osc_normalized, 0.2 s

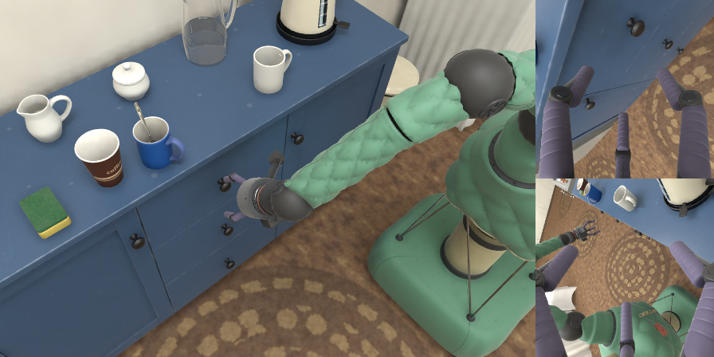R 461 -41 578, 25 81 -53, 85 -45 -28, 102. L 391 695 206, 67 1 -74, -37 -86 -34, 77. Camera -70 1036 1075, 43 -40 -81, -65 -76 4

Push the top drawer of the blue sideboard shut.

[0.000, 0.000, 0.000, 0.000, 0.000, 0.000, -1.00, -0.005, 0.000, 0.001, -0.005, 0.000, 0.000, -1.00]
